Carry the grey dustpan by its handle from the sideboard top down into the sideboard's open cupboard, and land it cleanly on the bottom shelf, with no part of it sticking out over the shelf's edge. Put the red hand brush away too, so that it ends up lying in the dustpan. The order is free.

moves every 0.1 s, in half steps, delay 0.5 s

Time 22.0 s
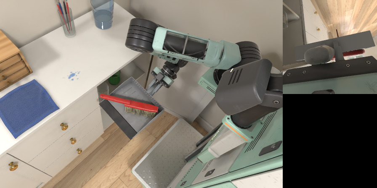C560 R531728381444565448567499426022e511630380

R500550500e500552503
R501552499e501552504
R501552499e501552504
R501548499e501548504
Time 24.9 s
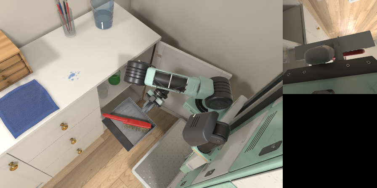C560 R530783381444565448567499426022e511685380

R501550499e501552504
R501548499e501550504
R500548500e501550504
R500548500e501550504
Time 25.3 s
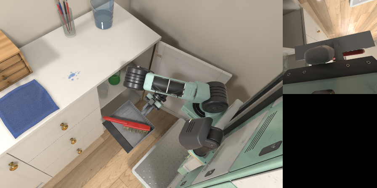C560 R530793381444565449567499426022e511695380

R500550500e500552503
R501548499e500550503
R501546499e500550503
R501542499e501544501
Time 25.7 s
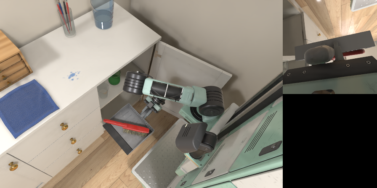C560 R530803381444565448567499426022e511705380

R500534500e501536501
R500522500
R500512500
hold
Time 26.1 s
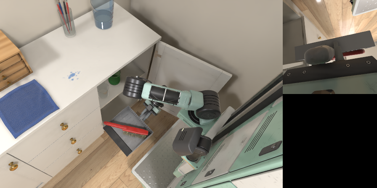C560 R530812381444565448567499426022e511715380

hold
hold
hold
R503498500498502504500
